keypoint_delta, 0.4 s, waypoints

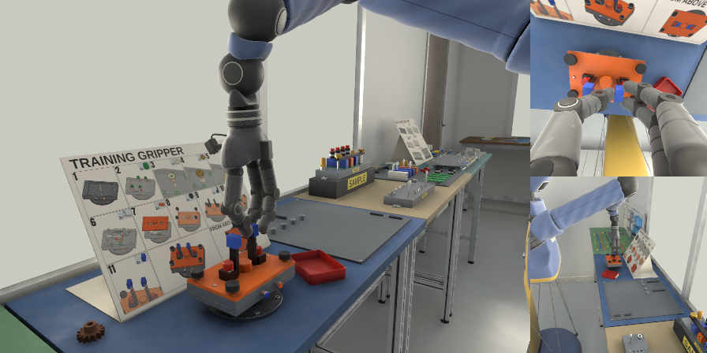R -27 208 632, 5 100 4, 54 -5 84, 9, tips 0 -16 176, 15 16 178, -15 14 178. Base. Camera 342, 0 19 98, 100 1 0

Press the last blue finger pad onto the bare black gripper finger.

R500502499505500509495501493t500507498i500494498m500494498 B500500500
